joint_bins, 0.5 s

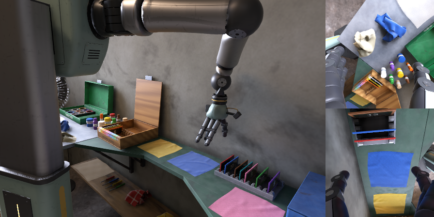R joints 96 100 -120 113 -68 -10 -53, 295 -533 136, 1 0 -100, -90 44 -1, 123, tips 0 -71 145, 23 102 129, 0 70 146, -23 101 130. L joints 137 75 -134 132 -84 9 -22, 367 372 303, -1 0 -100, 97 25 -1, 126, tips 0 76 145, 23 -74 147, 0 -74 147, -23 -74 147. Torso joints 879. Base. Camera -543 -585 454, 92 32 -24, 33 -94 2

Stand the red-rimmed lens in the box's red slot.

117 125 110 92 162 139 94 248 128 128 128 128 128 128 128 128 128 128 128 128 128 128 128 128 128 128 128 255 128 128 128 128 128 128 128 128 128 128 128 128 128 128 128 128
